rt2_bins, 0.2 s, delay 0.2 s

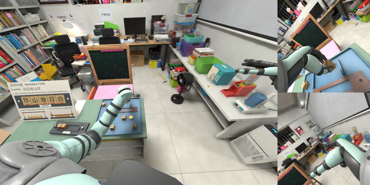R 510 -206 470, 51 85 -16, 86 -51 -2, 81, tips 13 -10 103, 18 89 104, 3 90 105. L 535 290 102, 9 2 -100, -81 -58 -9, 18, tips 13 -23 104, 18 -54 105, 3 -55 105. Base. Camera 113 29 641, 66 26 -70, 35 -94 -3

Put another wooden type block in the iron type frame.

0 128 128 128 128 128 128 0 128 128 128 128 128 128 128 128 128 115 141 129 143 123 62 244 128 128 128 128 128 128 128 128 128 128 128 128
